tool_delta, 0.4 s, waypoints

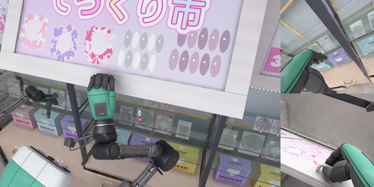R -128 373 592, -9 -14 99, -6 -99 -15, 0, tips 15 42 123, 18 51 123, 4 46 122, -12 47 119, -27 57 108. L -504 853 1008, 0 100 -1, -6 -1 -100, 96, tips 15 12 123, 21 -106 124, 4 -106 125, -13 -107 122, -28 -104 102. Camera 965, 1 59 81, 100 -1 0

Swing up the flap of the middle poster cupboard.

R518552449498502500500t506538477i502485492m501496497r500500501l500499500 L499501499500500500500
